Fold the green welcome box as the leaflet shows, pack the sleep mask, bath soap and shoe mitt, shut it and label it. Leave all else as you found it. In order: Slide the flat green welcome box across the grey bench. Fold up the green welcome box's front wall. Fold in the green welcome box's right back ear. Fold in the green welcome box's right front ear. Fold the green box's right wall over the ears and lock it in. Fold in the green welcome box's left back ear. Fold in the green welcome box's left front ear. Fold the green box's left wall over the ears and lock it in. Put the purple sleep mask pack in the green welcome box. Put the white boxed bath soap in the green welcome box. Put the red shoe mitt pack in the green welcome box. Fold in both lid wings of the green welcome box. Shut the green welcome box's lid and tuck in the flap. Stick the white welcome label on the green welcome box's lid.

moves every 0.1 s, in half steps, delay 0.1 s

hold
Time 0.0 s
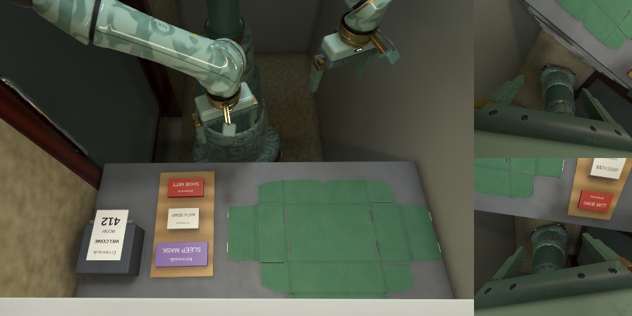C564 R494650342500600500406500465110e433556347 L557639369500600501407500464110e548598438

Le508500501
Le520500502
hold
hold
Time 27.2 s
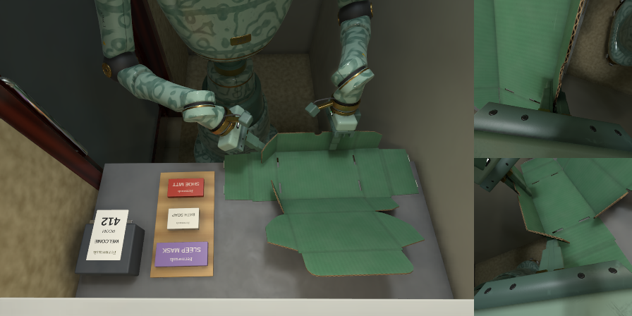C564 R518676342570571487482500402000e423649393 L565686350500595469500531595004e584646435

R557500495
R551502509
R539502516
R523500512
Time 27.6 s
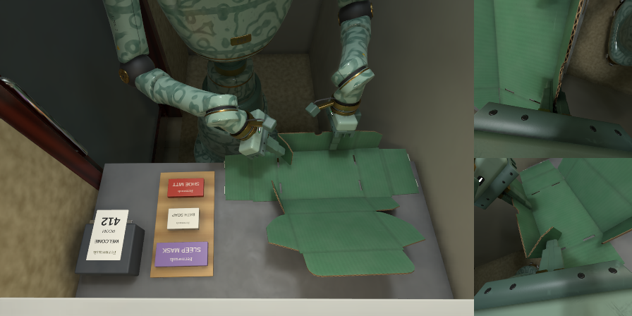C564 R530676340569571487482500402000e434649389 L565686350500595469500531595004e584646435

R503496508
R487488505
R475476506
R467466507
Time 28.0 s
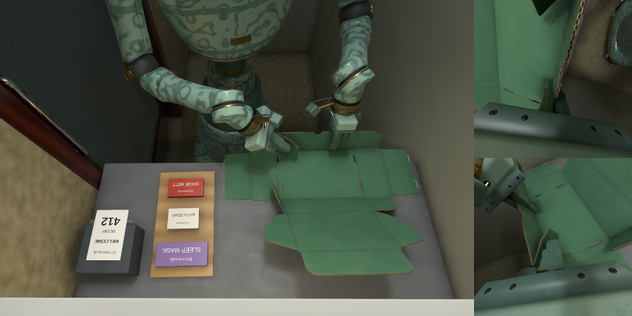C564 R532675342569571487482500402000e435649390 L565686350499595469500531595003e584646435

R461464508
R457468508500502500500
R441480507500504500500e452500518
R423494507500506500500
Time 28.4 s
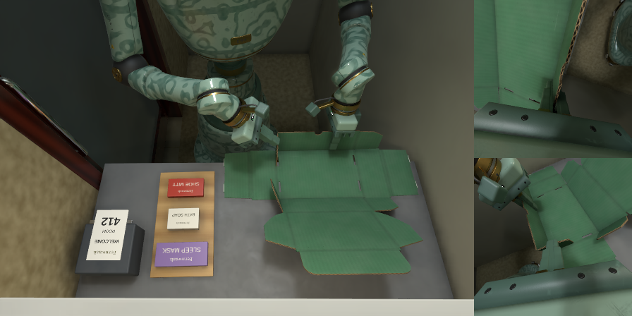C564 R523667344569571486481500402000e427649390 L565686350500595469500531595003e584646435

R409514508500510500500
R397530507500514500500
R393536506500514500500e412484562
R397540507500514500500e422480563
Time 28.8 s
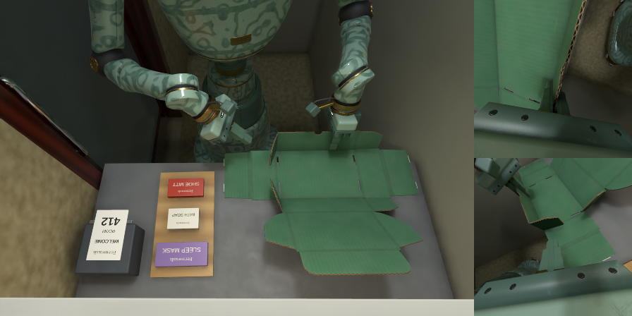C564 R504670345568571481473500404000e410647399 L565686350499595469500531595003e584646435

R415558506500512500500e443482557
R439574504500508500500e468488547
R468568503e491498529
R490548501
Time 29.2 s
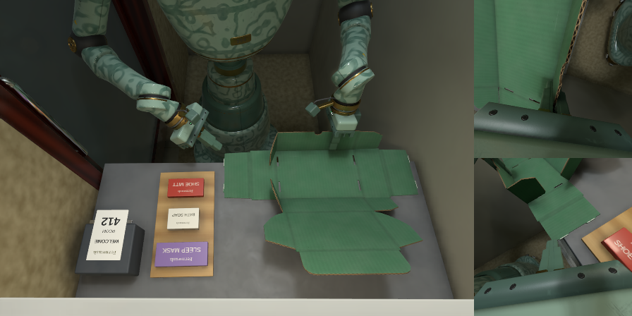C564 R485682346567570475465500406000e397644411 L565686350499595469500531595003e584646435

R500526500
hold
hold
hold
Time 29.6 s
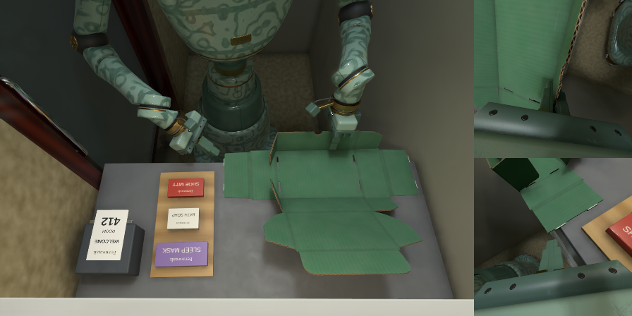C564 R484689346566570475465500406000e398644413 L565686350499595469500531595003e584646435

hold
R506506497
R517514494
R527526488502498500500
R534528483500496500500
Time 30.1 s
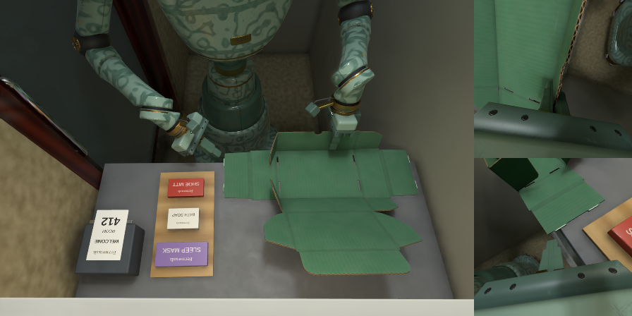C564 R486690345566570475465500406000e400645412 L565686350500595469500531595003e584646435

R530506483500494498500
R521478486500492496510
R513454487498490496508
R511438485499488494520
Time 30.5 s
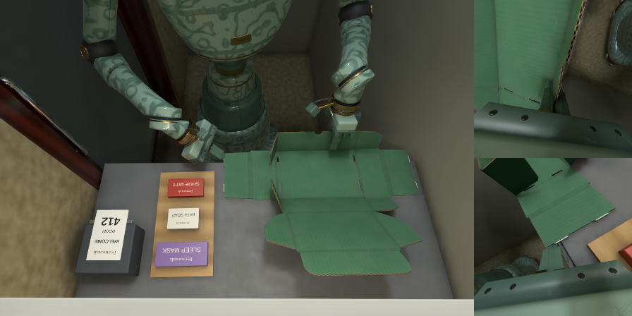C564 R492692342568570479469501405004e405647406 L565686350500595469500531595003e584646435

R515430467501490488500e498488458
R516436455505494486540
R518452453509494487523
R521458446511496485523
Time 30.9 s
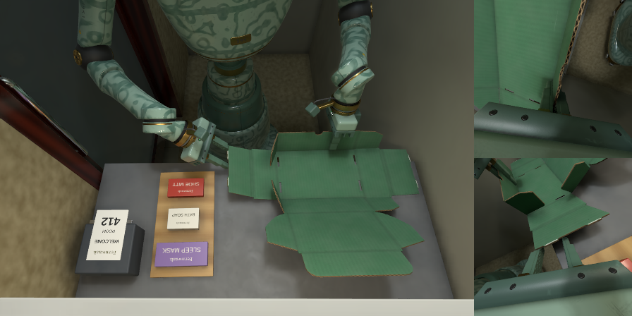C564 R495679336574565485477505403046e404644397 L565686350500595469500531595004e584646435

R524466440515500485500
R524472436518502484520
R524482434520502484500 L500502502502502500490
R524488434522504484516
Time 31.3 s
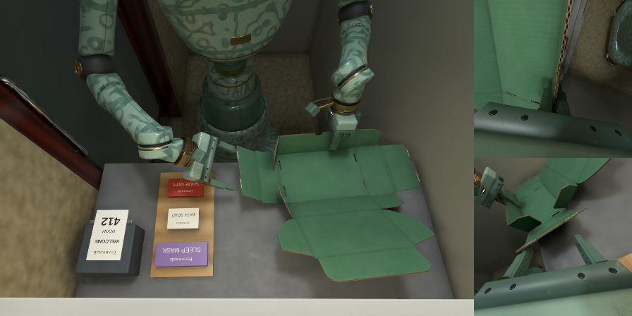C564 R500671323582557494480518404090e411641384 L565686350500595468500532595005e584646435

R528490436524504484500
R534492441526504482504
R541494452526502480500 L500502500506502501500
R548496462526500480500 L500502500510504501500
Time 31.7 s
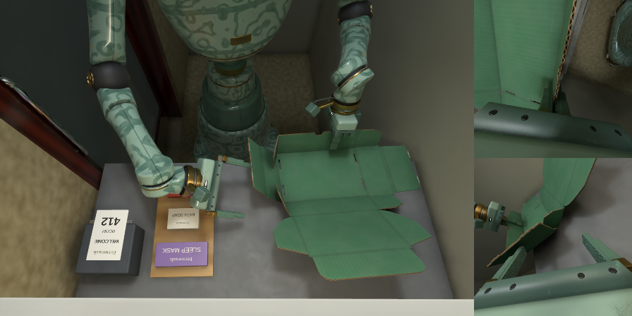C564 R506669309588547502482538409110e424637372 L565686350500595468499532595004e584646435

R550498477522500482500 L498502500516504501500
R551500489516502483500 L498500500522504502500
R549502496511502485500 L498500498524504500500
R546502500507502489500 L498500498524502500500
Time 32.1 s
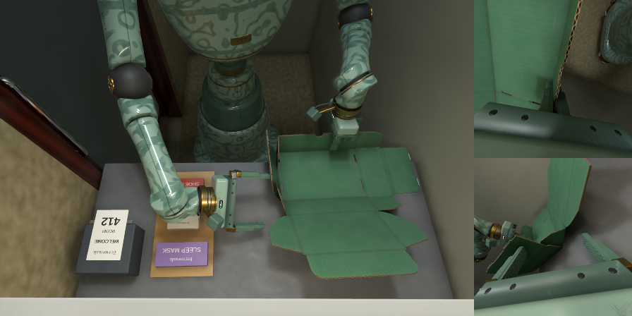C564 R517668304594531510490555417110e440632364 L565686349500598479499521598003e583645430

R544502504 L498500498524502500500
R541504512498502500500 L498500498524504498500
R528504527494500499500 L498500500518504500500e481492468
R514502539490498499500 L500502500512502499500
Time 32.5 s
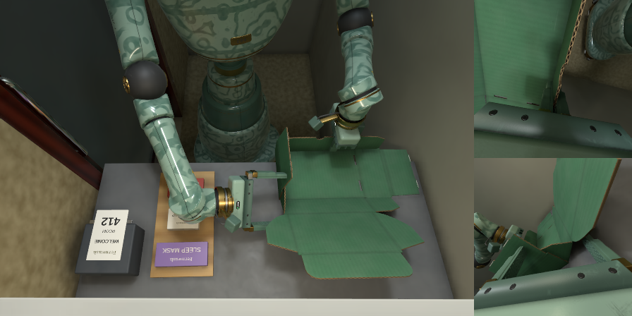C564 R527668305596526510493558419110e449629363 L565686349499600496500504600003e580642420

R508500549490498499500
R505500551488498499500
R505502553488496501500
R505504553486496501500
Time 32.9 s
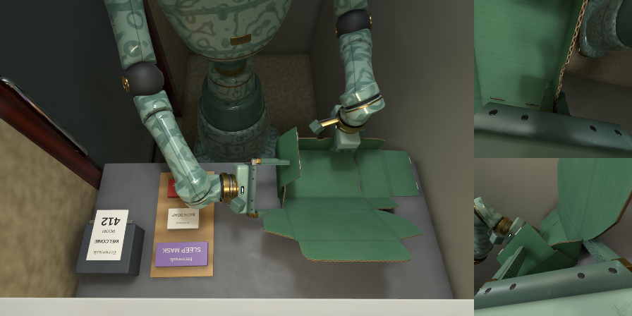C564 R529668314596525509494552415110e443638371 L566686349499600502501498600003e578642418

R510508549474496498500 L496500498
R514514541466494499500
R517516532466494499500
R514514519472498499500
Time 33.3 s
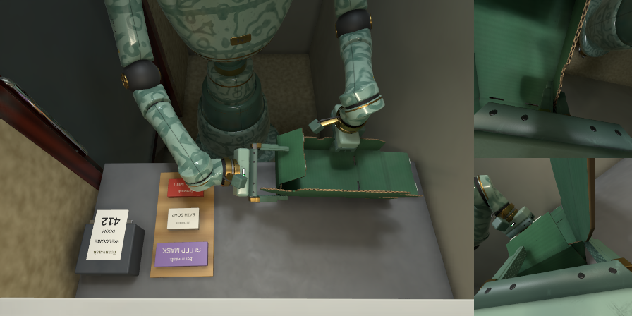C564 R530669322596526506497536407110e439644380 L566686349499600502502498600003e578642418

R509508509484498501500
hold
hold
R502506504
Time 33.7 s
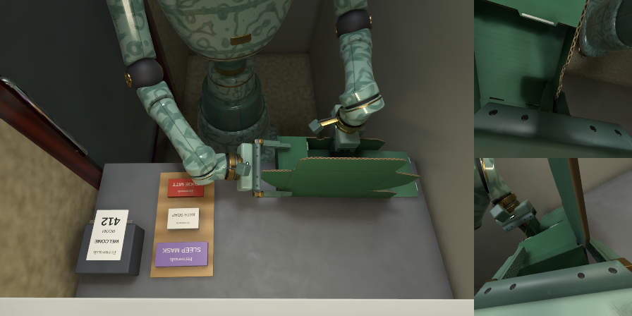C564 R532670324597525504498524403110e440646382 L565686349499600502502498600003e578642418

R502506504498500502500
R498508502499508510500
R492508497500518518500
R483508490503530530500
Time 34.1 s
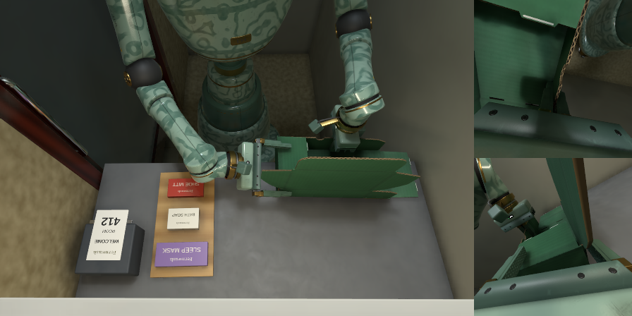C564 R532670324596529501493525403110e439646383 L565686349499600502502498600003e578642418

R475506488506540541496e464508519
R475502492506546543500e484510525
R478500496508550543490e514512527
R484500505512552541500e541514532
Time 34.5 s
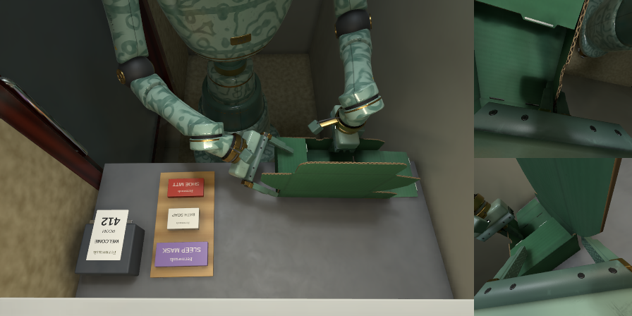C564 R528670323580555476458523412099e433648387 L565686349499600502502498600003e578642418

R483500510514552541492e563514534
R485498515516554540500
R488498517515552534500
R493500511508532521500e542494506
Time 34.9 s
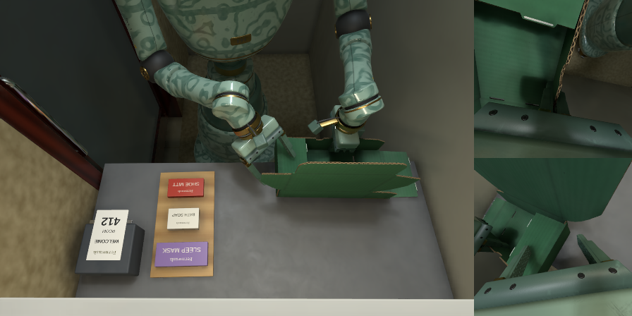C564 R525669326548578459423515438091e446650394 L565686349499600502502498600003e578642418

Re494492479
R496502502501508506491e486494475
R495502510509528513500
R497500516512544519500e567490516
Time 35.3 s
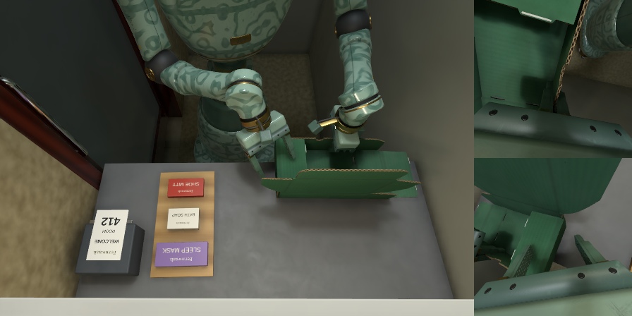C564 R524669327536582456414511450083e450649393 L565686349499600501501499600003e578642418

R499500514509530515500e533488495
R499500506e487490465
Re464490451
R496502502504514504492e493490469
